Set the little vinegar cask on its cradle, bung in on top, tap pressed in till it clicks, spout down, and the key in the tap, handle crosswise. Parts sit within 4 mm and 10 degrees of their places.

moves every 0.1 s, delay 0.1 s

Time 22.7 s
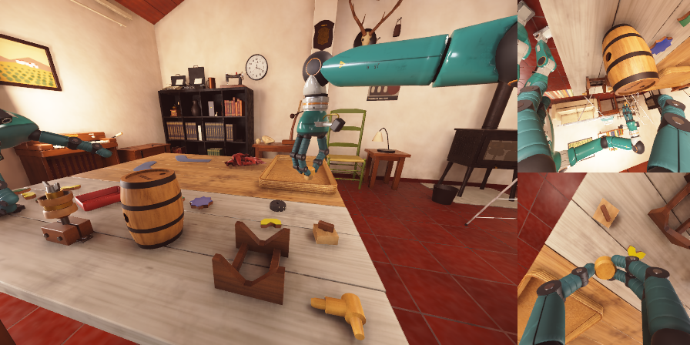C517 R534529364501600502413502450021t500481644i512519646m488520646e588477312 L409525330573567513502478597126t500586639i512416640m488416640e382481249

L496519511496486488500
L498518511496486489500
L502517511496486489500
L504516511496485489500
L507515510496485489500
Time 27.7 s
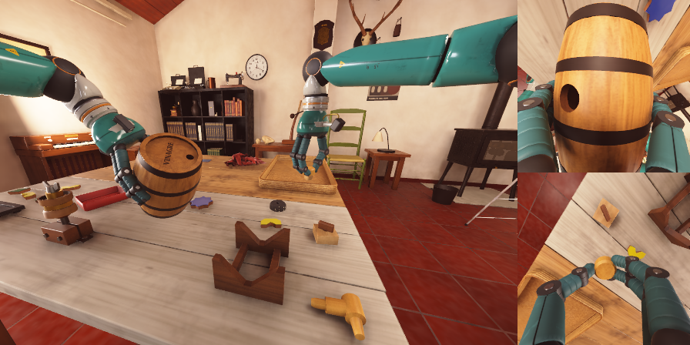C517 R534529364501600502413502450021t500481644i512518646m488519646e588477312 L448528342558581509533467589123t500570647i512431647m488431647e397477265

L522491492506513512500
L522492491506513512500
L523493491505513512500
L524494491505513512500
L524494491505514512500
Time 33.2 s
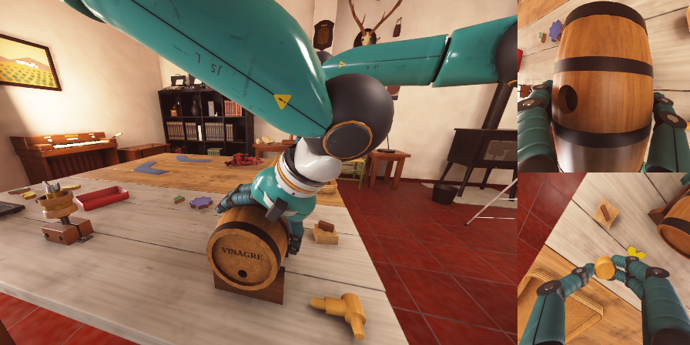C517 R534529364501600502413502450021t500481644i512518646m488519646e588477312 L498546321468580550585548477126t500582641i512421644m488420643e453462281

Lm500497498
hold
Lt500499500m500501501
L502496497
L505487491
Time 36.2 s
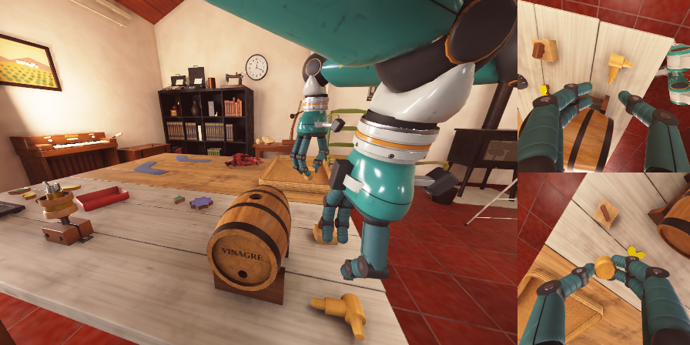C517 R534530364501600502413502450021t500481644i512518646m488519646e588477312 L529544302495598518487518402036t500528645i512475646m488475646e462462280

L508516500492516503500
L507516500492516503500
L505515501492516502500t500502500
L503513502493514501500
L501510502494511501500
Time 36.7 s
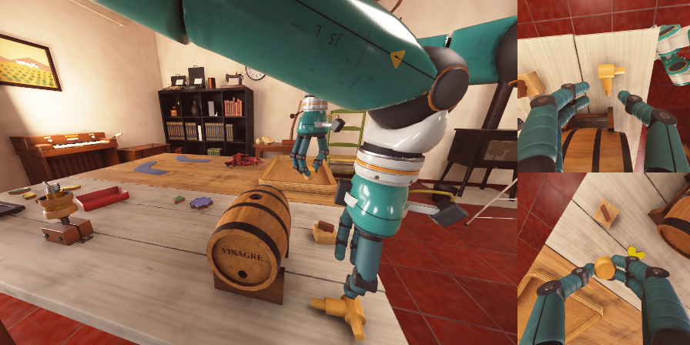C517 R534530364501600502413502450021t500481644i512518646m488519646e588477312 L532553302494600505459502409042t500530645i512471647m488471647e467471279

L501506501496508501500
hold
hold
Rt500528487
hold
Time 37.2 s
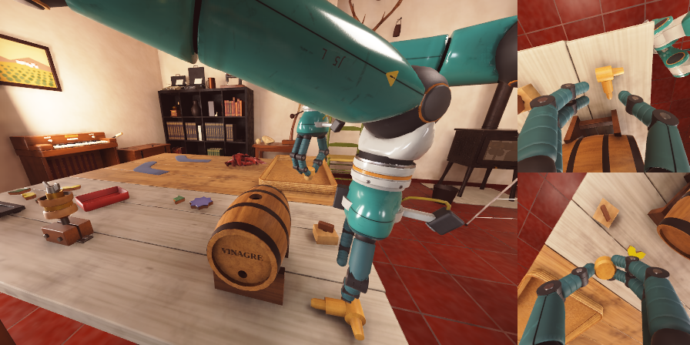C517 R534530364501600502413502450021t500481644i512518646m488519646e588477312 L533554302494600502452498412042t500530645i512471647m488471647e469473278

L499505500
L497515500
L496521499
L497520499
L499516499
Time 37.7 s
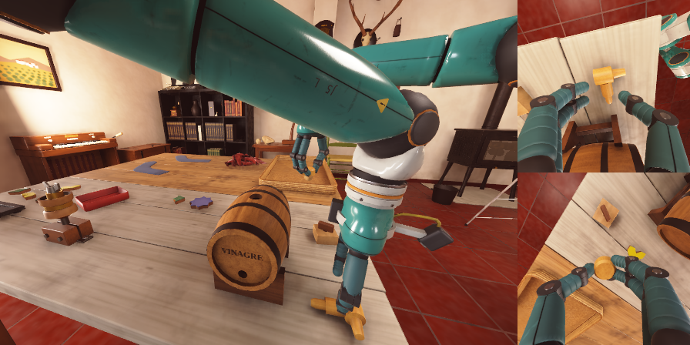C517 R534530364501600502413502450021t500480645i512518646m488519645e588477312 L531560302494600502452499412042t500530645i512471647m488471647e469476278

L500513500
L499512500t500495500i500505500m500505500
L499513500
L500510500i500506500m500505500
L501505500t500495500i500506500m500505500
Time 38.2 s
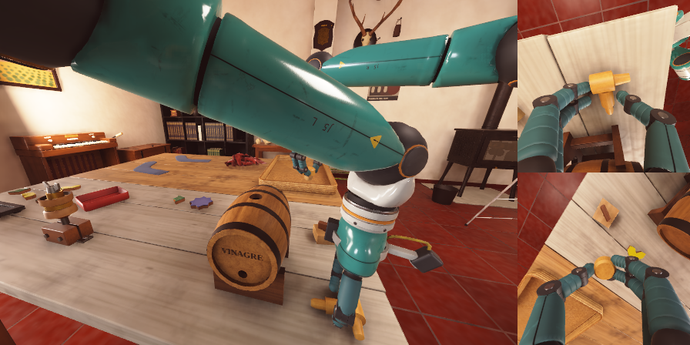C517 R534530364501600502413502450021t500480645i512518646m488519645e588477312 L531568302494600502452499412033t500526645i512476647m488475647e470481277

Lt500496500i500506500m500505500
L500500500499500501500t500496500i500506500m500505500
Lt500501500i500501500m500505500
L500500500500500500500t500501500m500505500
Lm500505500
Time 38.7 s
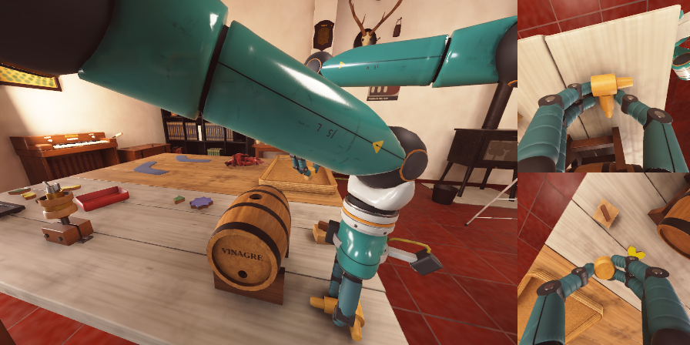C517 R534530364501600502413502450021t500480645i512518646m488519645e588477312 L531568302493600501452497412026t500523646i512479647m488481647e471482277

Lm500505500
Lm500505500
Lm500505500
Lm500506500
Lm500506500
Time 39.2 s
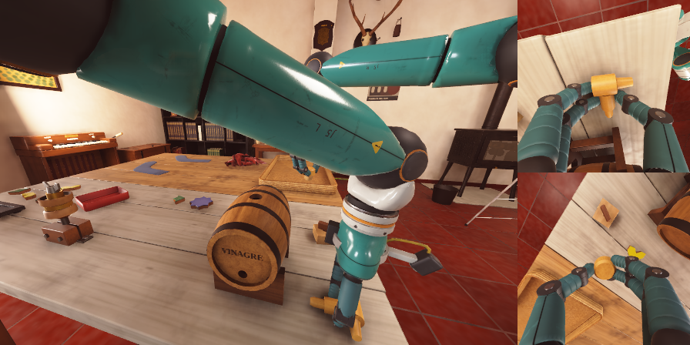C517 R534530364501600502413502450021t500480645i512518646m488519645e588477312 L531568302493600501452498412023t500524646i512479647m488488647e470481277

Lt500489497i500509497m500508497
L500495500t500476491i500519493m500516492
L500484500t500466483i500526489m500523486
R496497496 L500476500501502498500t500470485i500521491
R489492487500499500500 L499474500502505495500t500475489i500519493m500520490
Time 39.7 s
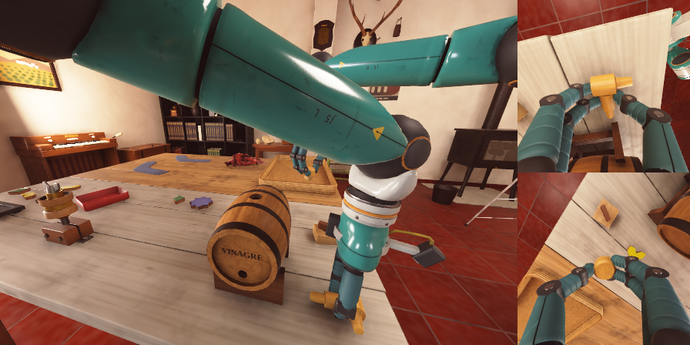C517 R534529363501600502413502450021t500480645i512518646m488519645e588477312 L531562302494600502451499413017t500520645i512483646m488490647e468477278

R480487477499498500500 L498477499504508492500t500478491i500518494m500519491
R473483468498497500500 L497480498505510490500
R467481463498496500500 L496483497506511489500t500476490i500519493m500521490
R466480461499496500500 L495484497506512488500
R465481460499495500500 L495484496506512487500
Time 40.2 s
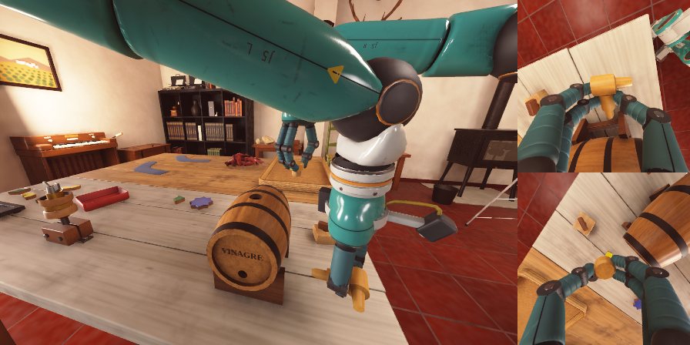C517 R519520347501600501416501445021t500480645i512518646m488519645e585475314 L530552301514598511437518424017t500521645i512483646m488490647e452470281

R465483460498495500500e481487507 L493485495506512487500
R465487461498495500500e479486507 L492485493507511487500t500478490i500518493m500520490
R465492461498493501500 L491485493507511487500
R470500466498492502500 L491486492506511487500
R480509476499493502500 L490486492507511487500t500475488i500520491m500522488
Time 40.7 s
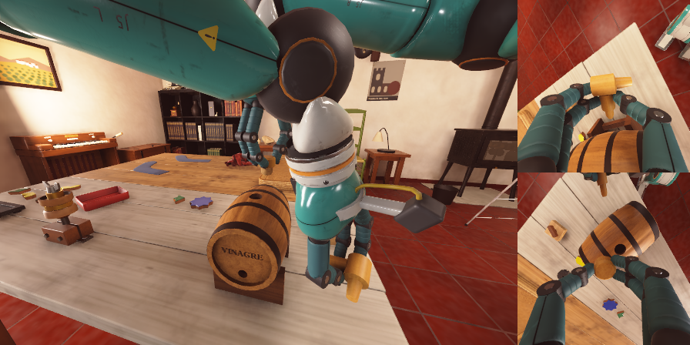C517 R502515328500600499422500437021t500480645i512518646m488519645e575471317 L527544298538591518431540440017t500521645i512483646m488490647e436468281

R489512487499495502500 L489486491507511487500i500520492
R496508495 L489486491507510487500t500478490i500518493m500520490
L488486490507510487500
L488486490507510486500
L487487490506510486500
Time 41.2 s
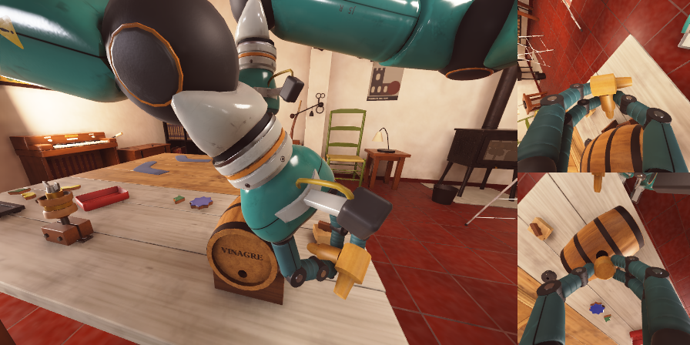C517 R498518323498600498426497432021t500480645i512518646m488519645e572474317 L521535293565574519435566463017t500521645i512483646m488490647e411471274

L487488489506510487500e469500483
L487488489507510486500t500475489i500520492m500522489e472496483
L487487489508510486500t500478491i500517493m500520490e476490484
Rt500530485m500474487 L486488488507509486500e480486486
L487487489507509486500
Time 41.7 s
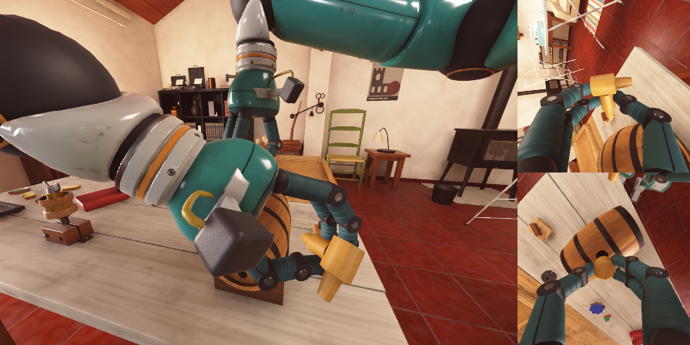C517 R498519323498600498426497433021t500480645i512518646m488519645e572474317 L514529287582555515448583482017t500521645i512483646m488490647e399470267

R500500500 L488489489506508487500
L490491492504506490500
L493494494503505493500
hold
hold
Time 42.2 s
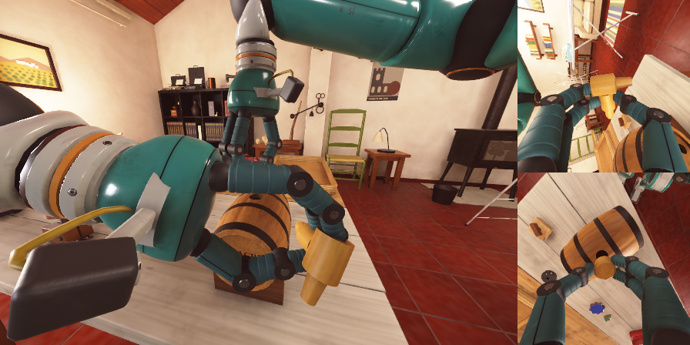C517 R498518323498600498426497433021t500480645i512518646m488519645e572474317 L509523283592537508463593496017t500521645i512483646m488490647e393464262

hold
hold
R501506500501500500500
R502511500502500499500
R503511500
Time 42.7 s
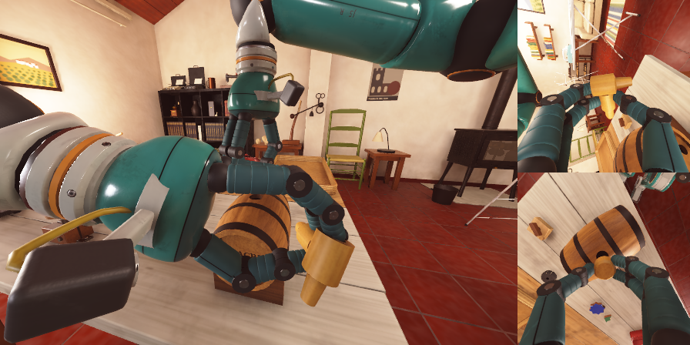C517 R498521323499600500426499433021t500480645i512518646m488519645e572475317 L509524283592537508463593496017t500521645i512483646m488490647e393464262

R501508500
R500508501
R500507500
R500507500
R500506500
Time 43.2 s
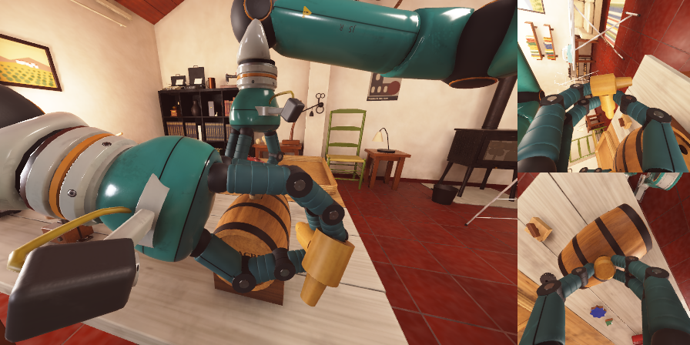C517 R498525323499600500426499432021t500480645i512518646m488519645e573477317 L509524283592537508463593496017t500521645i512483646m488490647e393464262

R500507500
R500506500
R500504500
hold
hold
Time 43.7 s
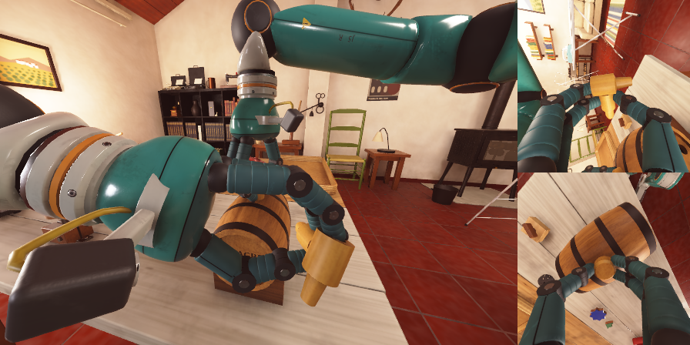C517 R498527323499600500426499433021t500480645i512518646m488519645e573478316 L509524283592537508463593496017t500521645i512483646m488490647e393464262

L493509500501501497500
L484519499503503493500e493515494
L476528498505505489500e491523492
L471534498506507487500e494528493
L469538500506508486500
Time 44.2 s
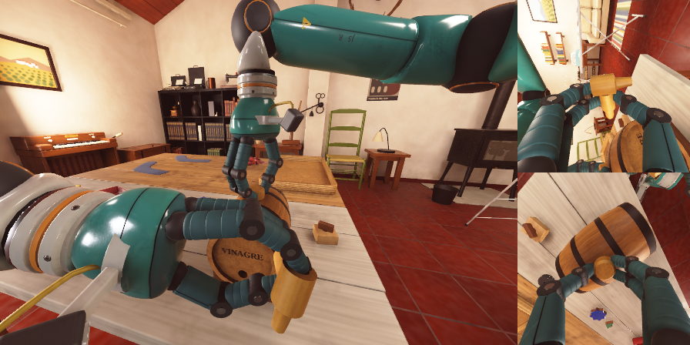C517 R498527323499600500426499433021t500480645i512518646m488519645e573478316 L502532282596526505474597503017t500521645i512483646m488490647e390470260

L470539502506508486500
L474537505506508486500
L480533508506507487500
L488524511505506490500
L495514511504504493500
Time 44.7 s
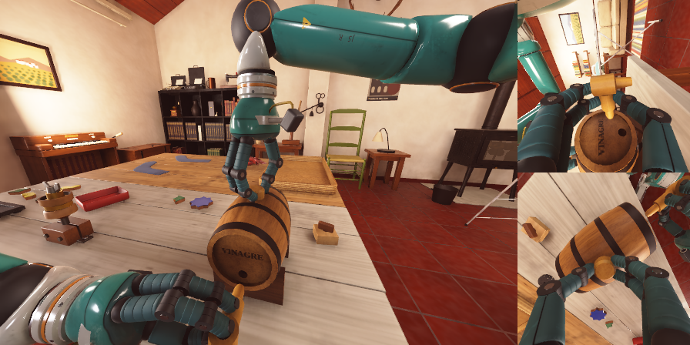C517 R498527323499600500426499433021t500480645i512518646m488519645e573478316 L488551284600501492500599516017t500521645i512483646m488490647e393490259

L498506507
L500502502501501499500
hold
hold
L500500501
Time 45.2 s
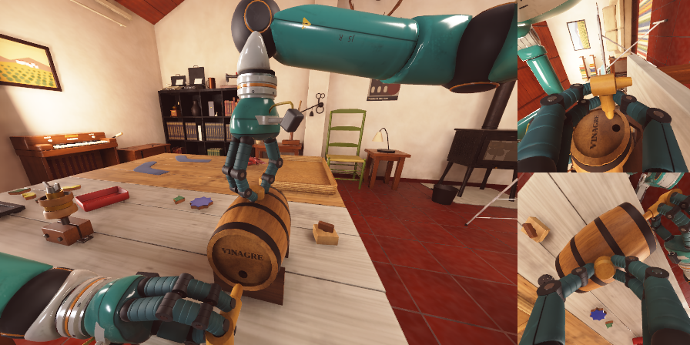C517 R498527323499600500426499433021t500480645i512518646m488519645e573478316 L487554286599497488505598519017t500521645i512483646m488490647e398496260

hold
R500501500
R500504500 L500500500
R500506500
R500508500
R500510500
R500512500
R500513499t500531484m500476491
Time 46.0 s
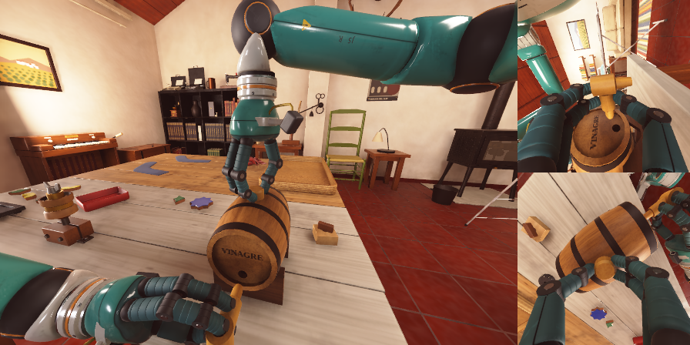C517 R498528323499600501426500433021t500481644i512518645m488519645e573479317 L487554287599497489505598519017t500521645i512483646m488490647e398496260

hold
hold
L499500503
L499501505500500499500
L499502506501501499500
L499502506501502499500
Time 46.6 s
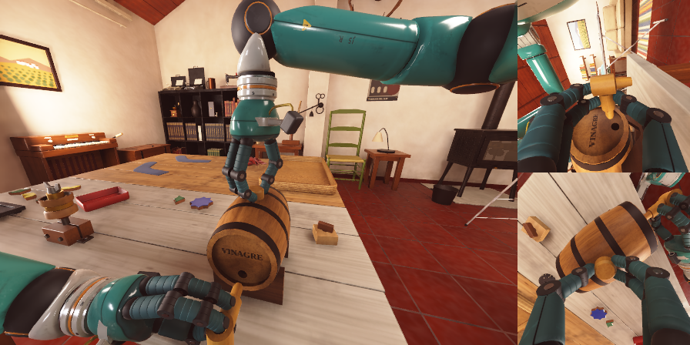C517 R498528323499600501426500433021t500481644i512518645m488519645e573479317 L487554287599496488506598519017t500521645i512483646m488490647e399497260

L499502507501502498500
L500502507
L499502507500501499500
L499502507500501499500
L500503507500501498500
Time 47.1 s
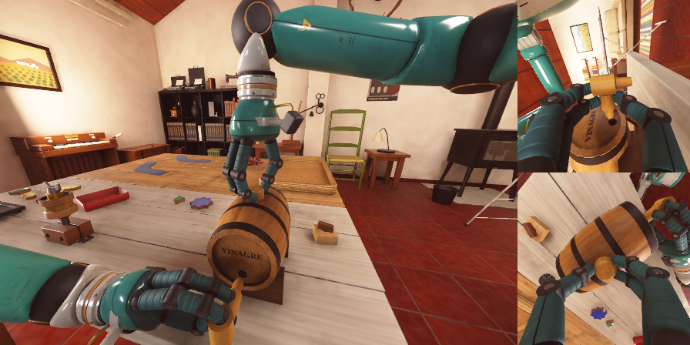C517 R498528323499600501426500433021t500481644i512518645m488519645e573479317 L487555290599494485509598520017t500521645i512483646m488490647e402500262

L500502507501501499500
L500501506
L500501507
L500501507
L501500506
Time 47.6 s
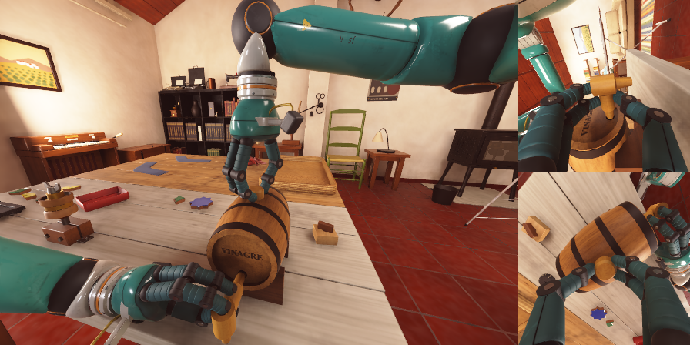C517 R498528323499600501426500433021t500481644i512518645m488519645e573479317 L487556294598493484510597521017t500521645i512483646m488490647e406502263

L501500506
L501500507
L501501507
L501501509t500477490i500519492m500522488
L501501507t500478491i500518493m500521489
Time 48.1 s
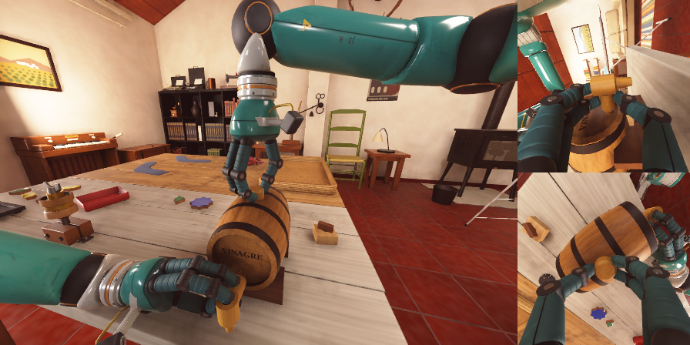C517 R498528323499600501426500433021t500481644i512518645m488520645e573479317 L488556297598493484510597521017t500521645i512483646m488490647e408503264

L501500506
L500500506
L500501507
L501501507
L500501507t500475489i500520491m500523487
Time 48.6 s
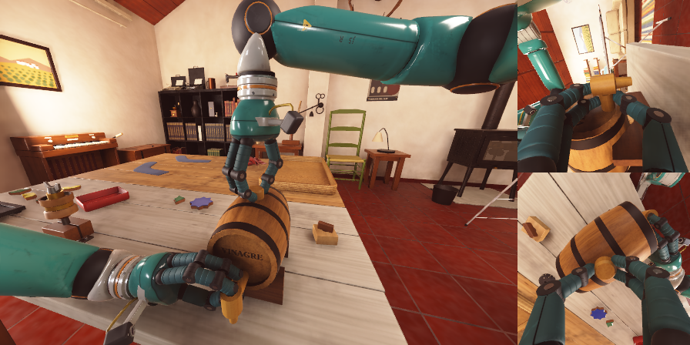C517 R498528324499600501426500433021t500481644i512518645m488519645e573479317 L489556299598493483510597521017t500521645i512483646m488490647e410503265

L500501508t500472487i500523490m500526486
L501500509t500470485i500525488m500528484
L501500510500499500500i500526488
R500501502500500500500 L499501501
Lt500469483m500526486
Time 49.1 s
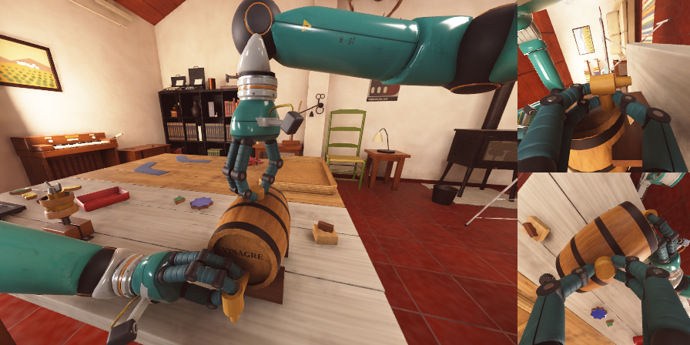C517 R499528324499600501426500433021t500481644i512518645m488519645e573479317 L489556299598493483511597521017t500520645i512482647m488490647e412504265

hold
hold
R500502501
hold
L499501500
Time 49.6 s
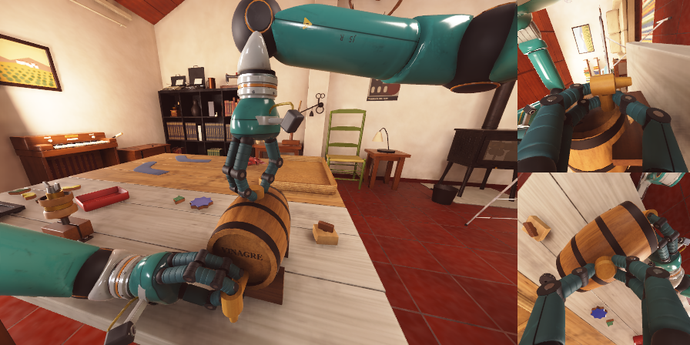C517 R498527324499600501426500433021t500481644i512519645m488520646e573478316 L489556299598493484511597521017t500520645i512483646m488490647e410504265

L499501499
L499501498
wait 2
R500501501t500523489i500482493m500480492 L499501499t500476489i500519492m500520490
R500500501t500508497i500493498m500493498 L499501500t500491497i500507498m500507497
Rt500499500i500501500m500501500 Lt500501500i500499500m500499500
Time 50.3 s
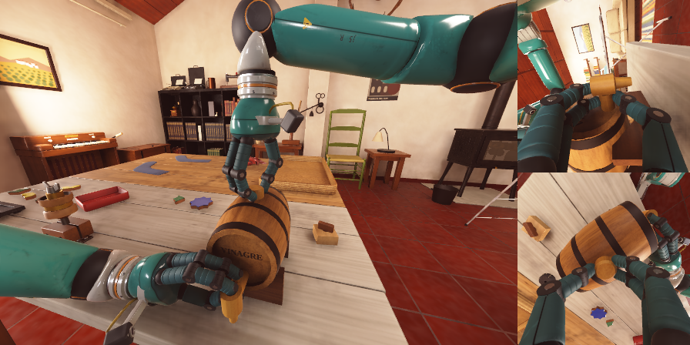C517 R498527323499600501426500433022t500481644i512519645m488520646e573478316 L489556299598493484510597521017t500520645i512483646m488490647e410503264

Rt500498500i500502500m500502500 Lt500502500i500498500m500498500
Rt500497500i500503500m500503500 Lt500503500i500497500m500497500
Rt500496500i500503500m500503500 Lt500504500i500496500m500497500
Rt500492500i500507500m500506500 Lt500508500i500493499m500486499
Ri500507500 Lt500505500
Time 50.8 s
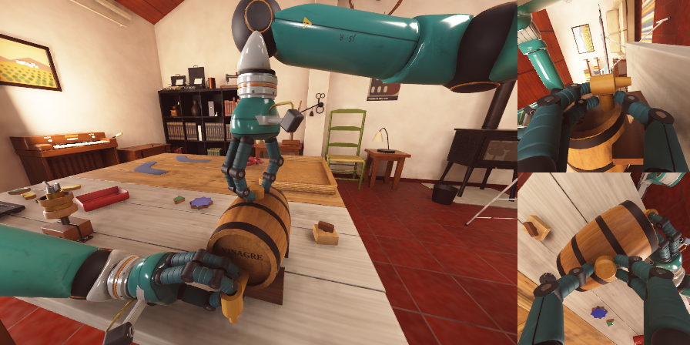C517 R498527324499600502426500433030t500476644i512523646m488524646e573478316 L488556299598493484510597521026t500525645i512478647m488486647e410503264

Rt500495501i500505501 Lt500501501i500496500m500490500
Li500499500m500496500
hold
Lt500499500
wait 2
R500489500 L489501502
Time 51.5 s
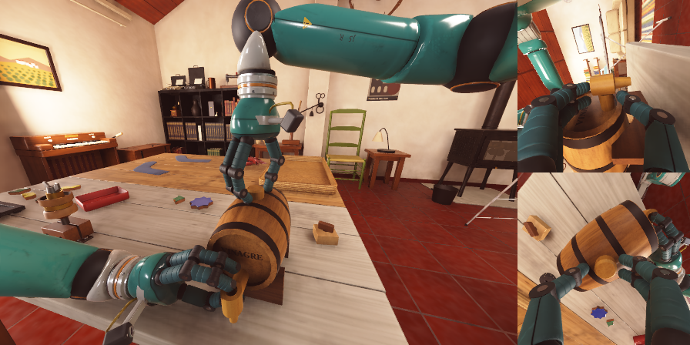C517 R498527324499600502426500433042t500470645i512529647m488529646e573478316 L488556298598493484510597521036t500527646i512474646m488474647e410503264

R500477500500499500500t500496500i500503500m500504500 L478501504
R501473501500495500500 L472496503
R503477502499490501500 L471488499499500500500
R507483504499485502500 L471476495499499500500
R511490506500483502500 L471466491499499500500
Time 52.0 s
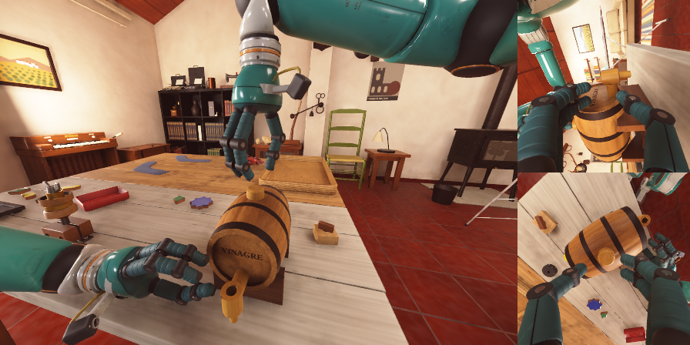C517 R500515324497600501436499423049t500467645i512532647m488532646e574472317 L474551299599493485510597520036t500527646i512474646m488474647e401498262

R515496508500482502500 L468461488499499500500
R519500510500482502500 L467463486499498500500
R523505513500482502500 L466468485498498500500e471466481
R525509514500481502500 L466472485498498501500
R526512515500482502500 L473480487499498500500
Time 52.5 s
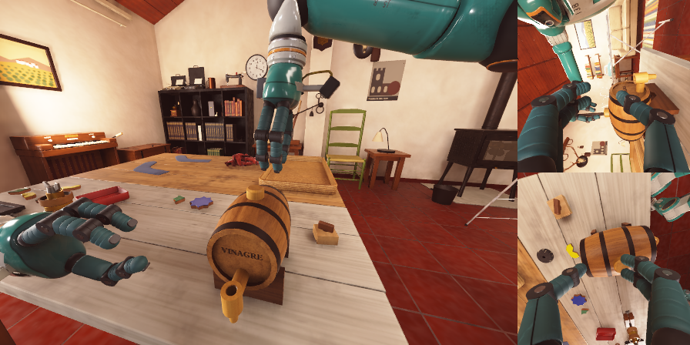C517 R509515330494600499463497407049t500466645i512532647m488533646e583472314 L458534292599494489508598518036t500527646i512474646m488474647e386482254

R528515515500482502500 L480488490499499500500
R529518516499481502500 L489495494499500500500
R530519516500481502500
R529521516500482502500
R528523515500482502500
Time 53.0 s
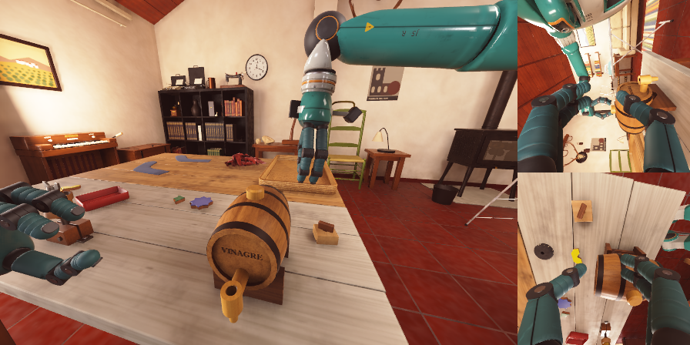C517 R526526339491599495500495400049t500466645i512532647m488533646e598475308 L451529289599494490507598517036t500527646i512474646m488474647e380475248

R527524514500482502500
R525525514500481502500
R522525513500481502500
R519526510500482502500
R515524508501482502500
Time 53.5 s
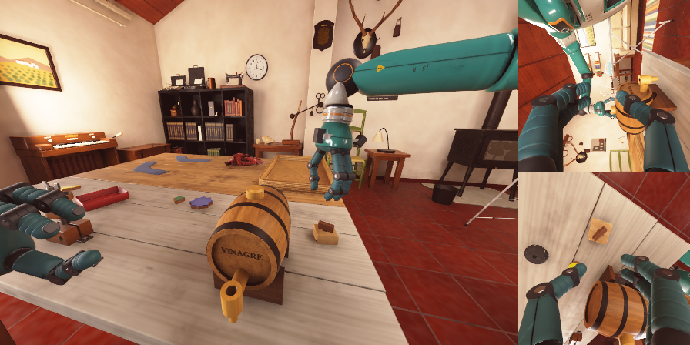C517 R538538345489599491531495405049t500466645i512532647m488533646e603479304 L451529289599494490508598517036t500527646i512474646m488474647e380475248

R511523506501482502500
R507518504500485501500
R503513502500490501500
R501507500500495500500
R500503499500498500500
